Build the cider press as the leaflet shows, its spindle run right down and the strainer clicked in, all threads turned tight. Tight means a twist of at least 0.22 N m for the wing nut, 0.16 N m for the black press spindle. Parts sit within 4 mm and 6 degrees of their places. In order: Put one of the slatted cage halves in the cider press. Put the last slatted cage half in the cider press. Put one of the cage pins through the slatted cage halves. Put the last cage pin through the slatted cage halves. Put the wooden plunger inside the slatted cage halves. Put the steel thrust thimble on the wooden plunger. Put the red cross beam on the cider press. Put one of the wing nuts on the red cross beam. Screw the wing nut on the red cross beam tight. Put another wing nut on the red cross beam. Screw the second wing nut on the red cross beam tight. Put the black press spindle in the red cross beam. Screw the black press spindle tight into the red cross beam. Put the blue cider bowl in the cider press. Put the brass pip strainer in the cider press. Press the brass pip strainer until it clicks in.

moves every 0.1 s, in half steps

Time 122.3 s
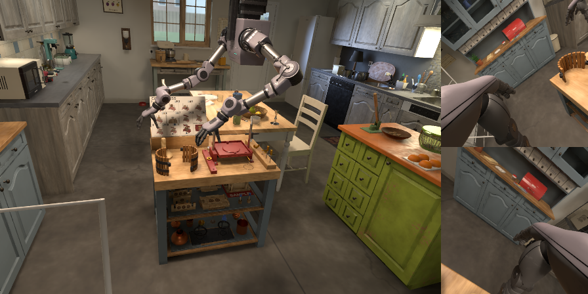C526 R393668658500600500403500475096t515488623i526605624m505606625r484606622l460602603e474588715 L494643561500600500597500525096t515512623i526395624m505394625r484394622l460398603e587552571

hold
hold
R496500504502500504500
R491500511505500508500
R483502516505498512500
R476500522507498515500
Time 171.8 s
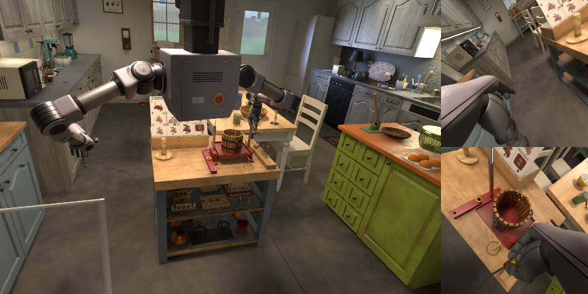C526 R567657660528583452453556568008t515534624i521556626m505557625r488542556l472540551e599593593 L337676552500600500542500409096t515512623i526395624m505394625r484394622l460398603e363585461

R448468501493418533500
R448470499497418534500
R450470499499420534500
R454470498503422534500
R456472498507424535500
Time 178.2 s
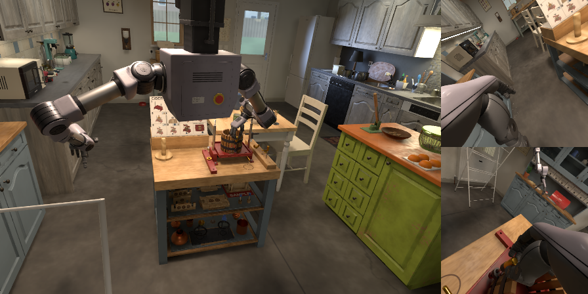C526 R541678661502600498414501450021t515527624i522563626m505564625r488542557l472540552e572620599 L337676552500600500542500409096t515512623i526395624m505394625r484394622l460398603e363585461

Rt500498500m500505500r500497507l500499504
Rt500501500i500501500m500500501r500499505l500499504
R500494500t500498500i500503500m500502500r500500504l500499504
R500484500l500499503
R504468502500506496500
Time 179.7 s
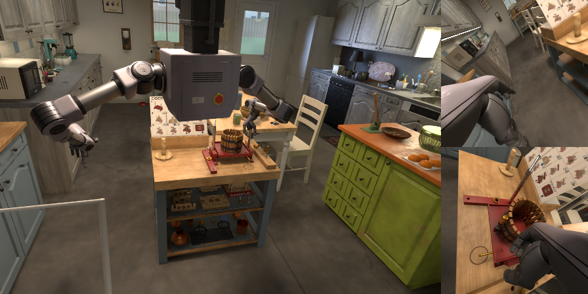C526 R568674667537591482426540554033t515523624i523571625m505571625r489540566l473538559e592607588 L337676552500600500542500409096t515512623i526395624m505394625r484394622l460398603e362585461

R574532517526586496500
R574530515528582501500
R571528511529578505500
R571526509531572511500
R571524508532568515500
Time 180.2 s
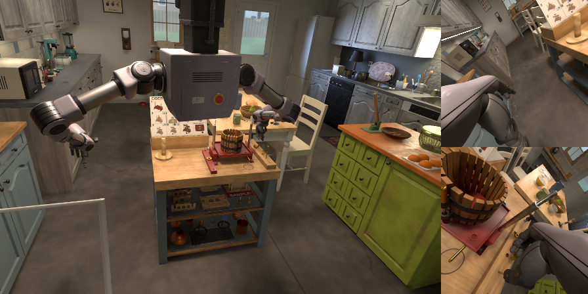C526 R586681671520597483484520597033t515523624i523571625m505571625r489540566l473538559e598602581 L337676552500600500542500409096t515512623i526395624m505394625r484394622l460398603e363585461

R565522504528560518500
R556518503526550518500
R542514500519536514500
R530510499513524511500
R516506501507514507500
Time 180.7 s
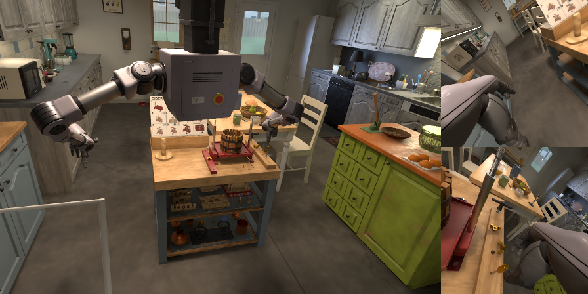C526 R598685672502600498522501598034t515523624i523571625m505571625r489540566l473538559e600601576 L337676551500600500542500409096t515512623i526395624m505394625r484394622l460398603e363585461

R508502499504508504500
R504500500
hold
hold
hold
hold
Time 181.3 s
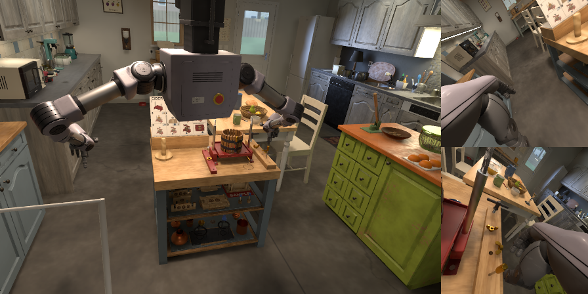C526 R599686672500600500526500597034t515523624i523571625m505571625r489540566l473538559e600601575 L337676552500600500542500409096t515512623i526395624m505394625r484394622l460398603e363585461

R500506500
R500512500
R498522500
R498532498
R498536498
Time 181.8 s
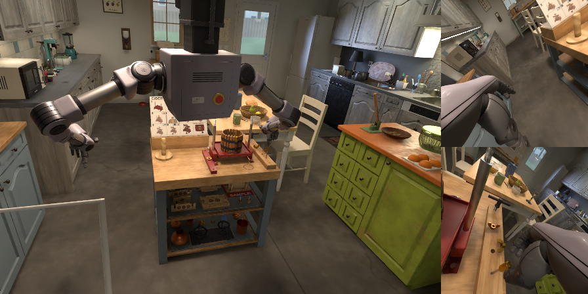C526 R599691672500600500525500597034t515523624i523571625m505571625r489540566l473538559e597607574 L337676552500600500542500409096t515512623i526395624m505394625r484394622l460398603e363585461

R498534500
R500526502
R500514500
R500506500
hold
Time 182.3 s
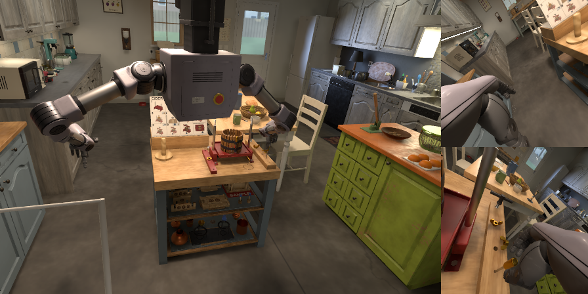C526 R599696672500600500525500597034t515523624i523571625m505571625r489540566l473538559e592612574 L337676552500600500542500409096t515512623i526395624m505394625r484394622l460398603e363585461

R500502500
hold
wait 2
Rt500504500i500497500m500497500
Rt500506500i500496500m500496500
Ri500496500m500496500
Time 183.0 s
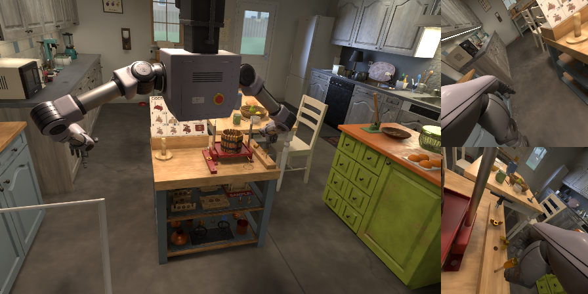C526 R599696672500600500526500597028t515526624i522569625m505569625r489540566l473538559e592613574 L337676552500600500542500409096t515512623i526395624m505394625r484394622l460398603e363585461

Rt500505500i500496500m500496500
Rt500504500i500496500m500496500
Rt500504500i500496500m500495500
Rt500504500i500496500m500495500
Rt500504500i500496500m500495500
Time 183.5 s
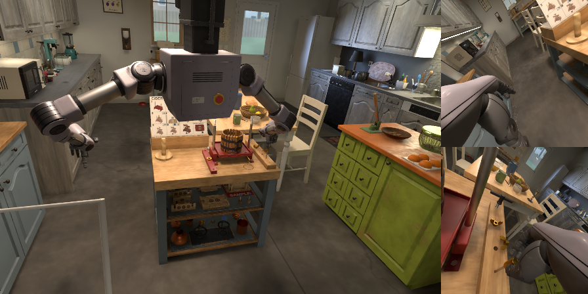C526 R599696672500600500526500597015t515533624i522562625m505562625r489540566l473538559e592613574 L337676552500600500542500409096t515512623i526395624m505394625r484394622l460398603e363585461

Rt500504500i500496500m500495500
Rt500500499i500495500m500499500
Rt500499500i500495500m500501500
Ri500495500
Rt501507498i500499499m500496499
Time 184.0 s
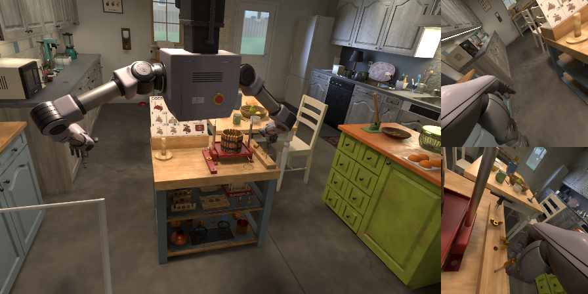C526 R599696672500600500525500597011t515532625i521556626m505561626r489540566l473538559e592613574 L337676552500600500542500409096t515512623i526395624m505394625r484394622l460398603e363585461

Rt501512497i500497498m500494498r500500497l500500498
R500496500
R500488500i500497498m500494497r500500497l500500497
R502474500t500509497i500497499m500493497r500500497
R502454502l500500498
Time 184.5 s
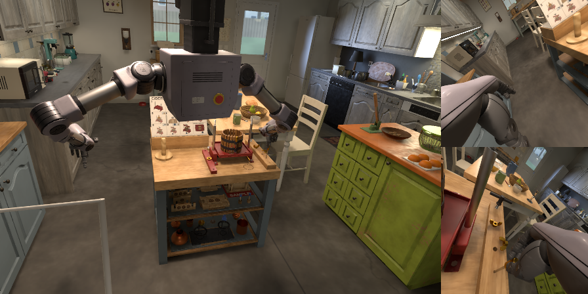C526 R599694672500600500526500597007t515536624i521555624m505560625r489540562l473538556e594610574 L337676552500600500542500409096t515512623i526395624m505394625r484394622l460398603e363585461

R498438504r500500497l500500498
R493426511502500496500t500511497i500497499m500492497r500501497l500500498
R480422520503500492500t500513496i500496499m500491496l500501498
R463420534505500487500i500496498r500501498l500501498
R452422543508502483500t501514495i500495498m500489495r500501498l500501498
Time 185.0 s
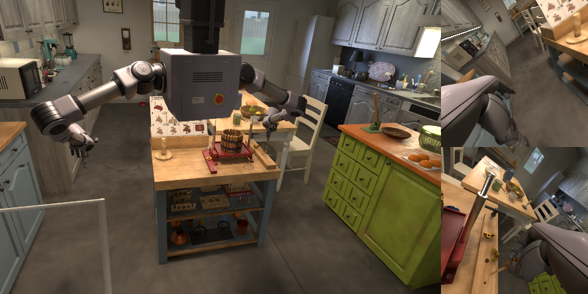C526 R595675676506600502526496597006t515536624i521554624m505560626r488541558l473539553e604592579 L337676551500600500542500409096t515512623i526395624m505394625r484394622l460398603e363585461

R446422549512506483500l500501498
R442422550515510487500r500501499
R438420550515514491500
R436424546516520497500
R432428544518526504500
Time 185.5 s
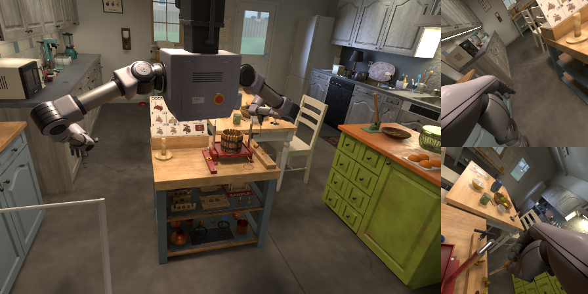C526 R580654690517598514535481592005t515536624i521554624m505560626r488542556l472540551e595605584 L337676552500600500542500409096t515512623i526395624m505394625r484394622l460398603e363585461

R428438543517532510500
R419452540512536517500
R407470539506540524500i500497499l500501500
R399486535500540524500
R396498532492540521500
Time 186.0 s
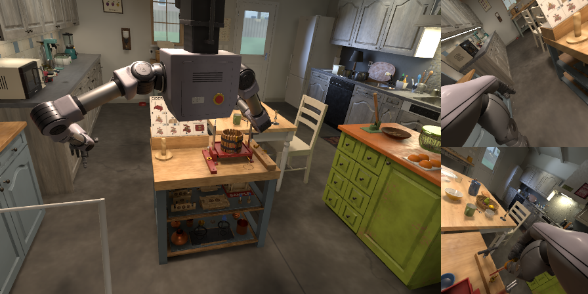C526 R558643700507598518566482573005t515537624i521554624m505560626r488542556l472540551e561627599 L337676552500600500542500409096t515512623i526395624m505394625r484394622l460398603e363585461

R392502528486538517500
R396508524483534512500
R405516519482528506500
R429522511484520503500
R454524506488512501500
